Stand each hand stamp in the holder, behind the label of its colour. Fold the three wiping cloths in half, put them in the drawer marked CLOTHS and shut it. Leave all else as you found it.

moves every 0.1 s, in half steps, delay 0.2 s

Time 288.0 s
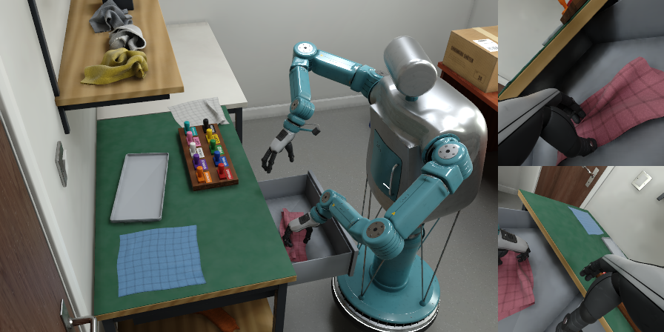C537 R529757592504600502415505447092t515493624i521600626m504601626e554689675 L545808543500600500599500513043t515481624i521423625m504424625e595738480

Li500496500
Lt500505500i500495500m500492500
hold
Li500498500
Lm500498501
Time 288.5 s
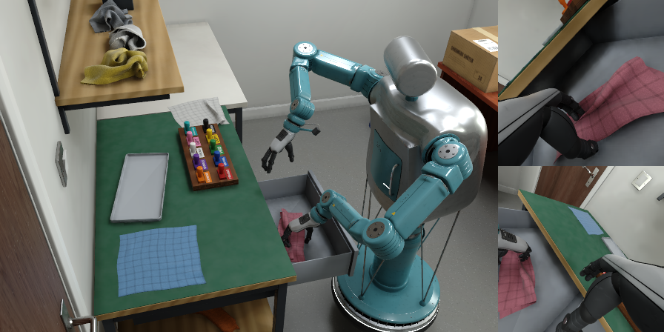C537 R529757592504600502415505447092t515493624i521600626m504601626e554689675 L545808543500600500599500513055t515485624i521416625m504416625e595738480

Li500501500m500499501
Li500502500m500500502
Li500503500m500501502
hold
Li500503500m501501501
L502506500m501502500
hold
Lm500502500
Lm500502500
Lm500503500
hold
L502504500
L504500500
L504494500m499501501
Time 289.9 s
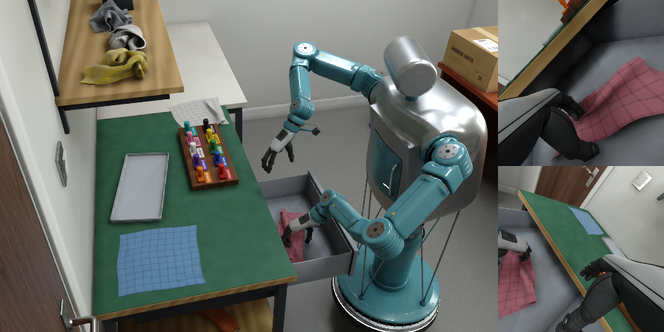C537 R529757592504600502415505447092t515493624i521600626m504601626e554689675 L545808543500600500599500513055t515488624i521418625m505418625e595738480

L502486500
L502480500
L502478500m500499499
L502478500
L504476496
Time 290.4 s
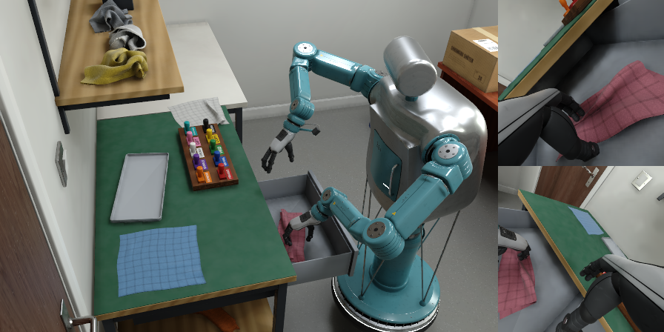C537 R529757592504600502415505447092t515493624i521600626m504601626e554689675 L546805543501600500599499513054t515488624i521418625m504419626e595738479

L505474492
L507474487
L507474485e503480482
L505474486
L505476488
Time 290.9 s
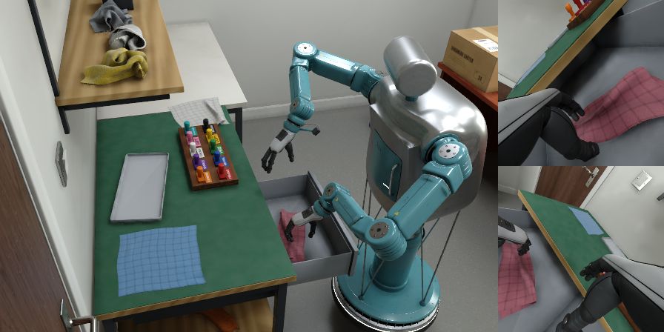C537 R529757592504600502415505447092t515493624i521600626m504601626e554689675 L548798541501600500599499513055t515488624i521418625m504418625e596735477

L505484492
L502490494
hold
hold
hold
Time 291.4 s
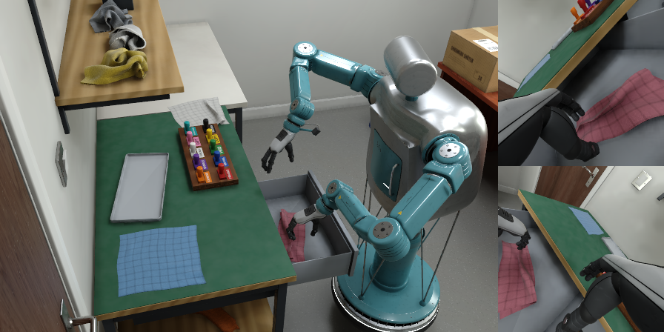C537 R529757592504600502415505447092t515493624i521600626m504601626e554689675 L549794538501600500599499513055t515488624i521418625m504418625e596731473

Rt500506500i500494500m500495500 Lt500495500i500505500m500505500
Rt500511500i500489500m500489500
R502502496t500511500i500490500m500489500 Li500505500m500505500
R506504494500502500500t500510500i500490500m500489500 L498500498500502502500t500496500i500505500m500505500
R507506489500504502500t500510500i500490500m500488500 L498500496500504502500t500496500i500505500m500504500
R511508487498504502500t500510500i500490500m500488500 L498500496500504502500t500496500m500504500
R511510485498504502500t500509500i500490500m500488500 L496500496500504502500t500496499i500503499m500501500
